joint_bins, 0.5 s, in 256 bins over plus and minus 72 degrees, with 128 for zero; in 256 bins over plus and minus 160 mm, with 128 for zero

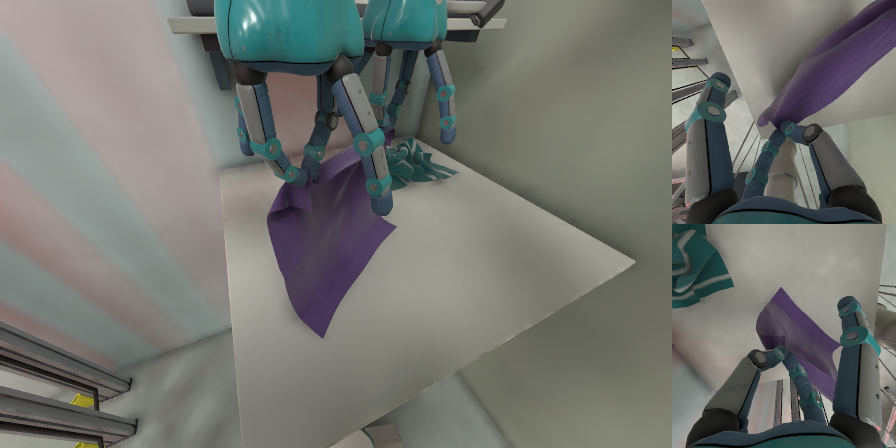R joints 101 41 -98 98 -77 68 114, 452 -105 201, 1 1 -100, -74 68 0, 0, tips 0 -3 124, 76 0 122, 0 6 123, -75 0 122. L joints 91 25 -79 107 -90 85 58, 337 1 200, 2 1 -100, 74 -67 0, 0, tips 0 5 123, 75 0 122, 0 -6 122, -76 0 122. Torso joints 496. Base. Head -6 42. Camera 159 -8 296, 74 -8 -67, -10 -99 0

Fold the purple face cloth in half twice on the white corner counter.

117 113 126 110 117 114 127 0 128 128 128 128 128 128 128 128 128 128 128 128 121 132 115 125 113 124 122 0 128 128 128 128 128 128 128 128 128 128 128 128 128 128 128 128 128 128
